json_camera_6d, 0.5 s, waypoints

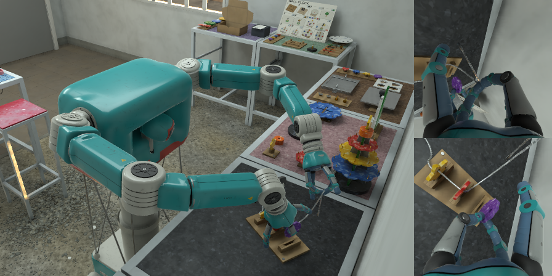R 225 251 977, 38 63 68, 46 51 -73, 0, tips 0 -5 122, 76 0 121, 0 8 122, -76 0 122. L 344 165 1028, 16 96 -24, 97 -11 20, 0, tips 0 4 112, 75 0 121, 0 -4 113, -75 0 122. Base. Camera 817, 3 -85 -53
{"right": {"position": [0.225, 0.251, 0.977], "rotation": [0.803, -0.589, 0.095, 0.458, 0.507, -0.730], "gripper": 0.000, "thumb": [0.000, -0.005, 0.122], "index": [0.076, 0.000, 0.121], "middle": [0.000, 0.008, 0.122], "ring": [-0.076, 0.000, 0.122]}, "left": {"position": [0.344, 0.165, 1.028], "rotation": [-0.162, 0.270, 0.949, 0.974, -0.112, 0.198], "gripper": 0.000, "thumb": [0.000, 0.004, 0.112], "index": [0.075, 0.000, 0.121], "middle": [0.000, -0.004, 0.113], "ring": [-0.075, 0.000, 0.122]}, "base": [0.000, 0.000, 0.000]}

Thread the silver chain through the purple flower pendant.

{"right": {"position": [0.225, 0.231, 0.970], "rotation": [0.856, -0.497, -0.144, 0.326, 0.734, -0.596], "gripper": 0.000, "thumb": [0.000, 0.009, 0.113], "index": [0.076, 0.000, 0.121], "middle": [0.000, -0.012, 0.108], "ring": [-0.075, 0.000, 0.122]}, "left": {"position": [0.332, 0.149, 1.019], "rotation": [-0.039, 0.198, 0.979, 0.998, -0.031, 0.046], "gripper": 0.000, "thumb": [0.000, -0.004, 0.106], "index": [0.076, 0.000, 0.121], "middle": [0.000, 0.007, 0.105], "ring": [-0.075, 0.000, 0.122]}, "base": [0.000, 0.000, 0.000]}
